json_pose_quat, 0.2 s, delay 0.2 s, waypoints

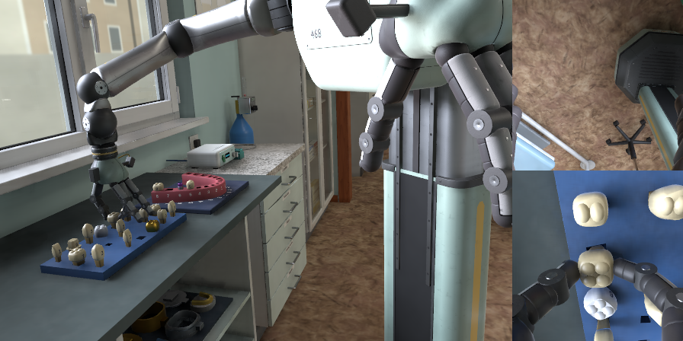R 503 -442 53, 0 0 -100, -70 72 -1, 24, tips 0 -23 145, 23 93 137, 0 19 146, -23 91 139. L 354 433 312, 0 0 -100, 0 -100 0, 126, tips 0 76 145, 23 -74 147, 0 -74 147, -23 -74 147. Base. Camera 613 668 403, -41 -88 -24, -90 43 -7
{"right": {"position": [0.503, -0.442, 0.053], "rotation": [0.001, -0.377, 0.926, -0.003], "gripper": 0.024, "thumb": [0.000, -0.023, 0.145], "index": [0.023, 0.093, 0.137], "middle": [0.000, 0.019, 0.146], "ring": [-0.023, 0.091, 0.139]}, "left": {"position": [0.354, 0.433, 0.312], "rotation": [0.000, 1.000, 0.000, -0.001], "gripper": 0.126, "thumb": [0.000, 0.076, 0.145], "index": [0.023, -0.074, 0.147], "middle": [0.000, -0.074, 0.147], "ring": [-0.023, -0.074, 0.147]}, "base": [0.000, 0.000, 0.000]}

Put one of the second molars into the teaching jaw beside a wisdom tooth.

{"right": {"position": [0.499, -0.451, 0.113], "rotation": [0.004, -0.332, 0.943, 0.000], "gripper": 0.009, "thumb": [0.000, -0.014, 0.142], "index": [0.023, 0.085, 0.142], "middle": [0.000, 0.007, 0.142], "ring": [-0.023, 0.087, 0.141]}, "left": {"position": [0.353, 0.433, 0.313]}, "base": [0.000, 0.000, 0.001]}
